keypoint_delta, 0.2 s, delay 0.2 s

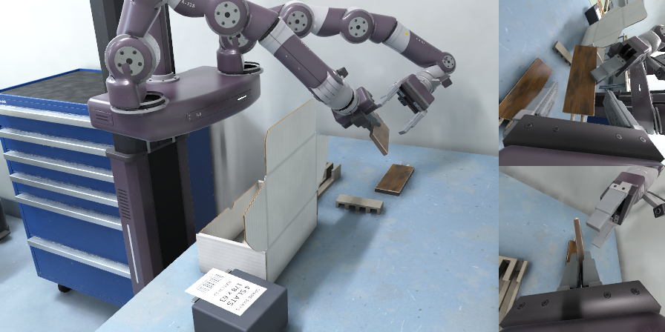R 301 396 1166, 63 60 50, 76 -61 -22, 11. L 366 395 1209, -71 47 -53, -64 -74 21, 85. Base. Camera 571, -2 40 92, 100 5 0

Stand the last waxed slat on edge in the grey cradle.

R435485479470515503457541502 L479486579537610518583491461
